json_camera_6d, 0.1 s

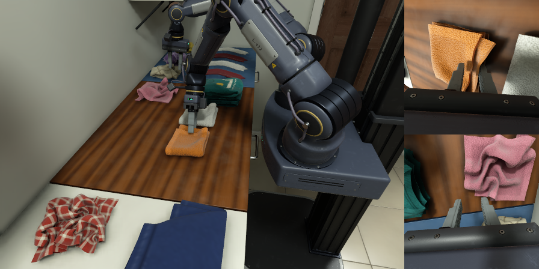R -123 -314 1116, -8 81 58, -98 -19 12, 34. L -36 -20 880, -7 99 15, 19 -13 97, 26. Base. Camera 1349, -3 -80 -61
{"right": {"position": [-0.123, -0.314, 1.116], "rotation": [-0.205, 0.553, -0.807, -0.975, -0.187, 0.120], "gripper": 0.034}, "left": {"position": [-0.036, -0.020, 0.880], "rotation": [-0.980, -0.099, 0.175, 0.187, -0.134, 0.973], "gripper": 0.026}, "base": [0.000, 0.000, 0.000]}

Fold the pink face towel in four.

{"right": {"position": [-0.123, -0.314, 1.116], "rotation": [-0.205, 0.554, -0.807, -0.975, -0.187, 0.119], "gripper": 0.034}, "left": {"position": [-0.036, -0.023, 0.880], "rotation": [-0.980, -0.100, 0.175, 0.187, -0.134, 0.973], "gripper": 0.026}, "base": [0.000, 0.000, 0.000]}
